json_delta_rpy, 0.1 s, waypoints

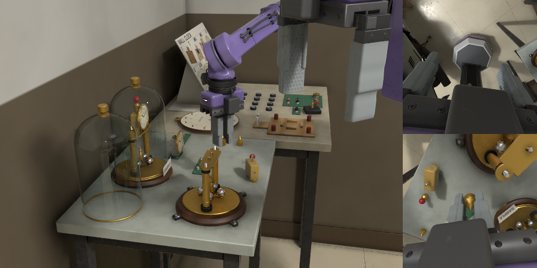R 348 -425 127, 0 0 -100, 99 15 0, 17. L 531 125 414, 0 0 -100, 0 -100 0, 94. Base. Camera 836 473 551, -40 -84 -37, -90 44 -2

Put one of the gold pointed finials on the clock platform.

{"right": {"position": {"x": 9.9, "y": 11.8, "z": 24.9}, "rotation": {"roll": 0.1, "pitch": 0.0, "yaw": 21.7}, "grip": 0.00}, "left": {"position": {"x": 0.2, "y": 0.6, "z": 0.6}}, "base": {"forward": -0.2, "left": 0.0, "turn_left": 0.0}}
